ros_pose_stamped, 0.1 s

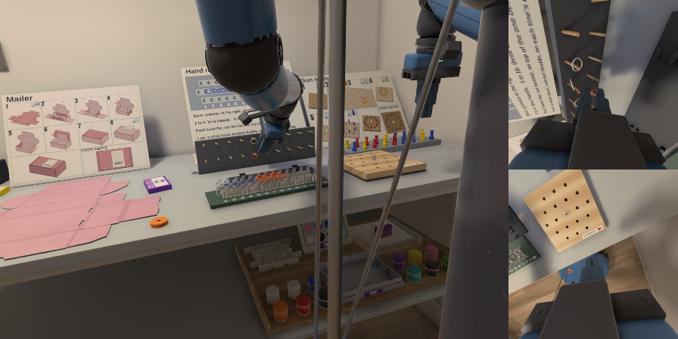R 435 -187 163, 14 0 -99, 0 -100 0, 2. L 617 179 72, 61 30 -73, -74 -12 -66, 12. Base. Camera -223 172 250, 96 4 -28, 2 -100 -8
right_pose: {position: {x: 0.4346, y: -0.1868, z: 0.1633}, orientation: {x: 0.998, y: 0.002, z: 0.070, w: 0.001}}
right_gripper: {position: 0.0015}
left_pose: {position: {x: 0.6166, y: 0.1791, z: 0.0722}, orientation: {x: -0.730, y: 0.577, z: -0.157, w: 0.330}}
left_gripper: {position: 0.0120}
base: {forward: 0.0000, left: 0.0000, turn_left: 0.000}

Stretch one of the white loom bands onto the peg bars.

right_pose: {position: {x: 0.4347, y: -0.1868, z: 0.1632}, orientation: {x: 0.998, y: 0.002, z: 0.071, w: 0.001}}
right_gripper: {position: 0.0058}
left_pose: {position: {x: 0.6189, y: 0.1802, z: 0.0666}, orientation: {x: -0.730, y: 0.577, z: -0.157, w: 0.330}}
